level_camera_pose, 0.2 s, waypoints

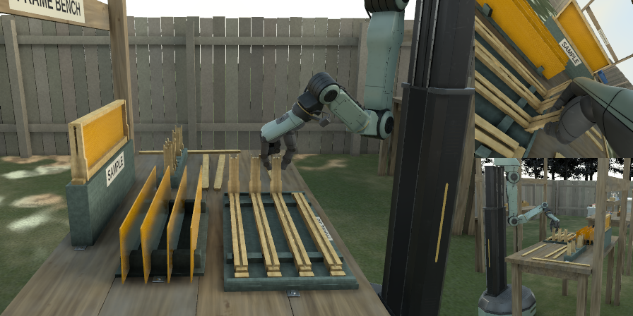R 115 330 1174, 0 97 24, -100 1 -3, 11, tips 20 34 148, 21 74 150, 9 54 76, -14 52 67. Base. Camera 440, 0 26 97, 100 0 0
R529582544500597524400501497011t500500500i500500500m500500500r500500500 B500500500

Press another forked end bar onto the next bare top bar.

R529583544501597525400502497000t501500500i500499500m500501500
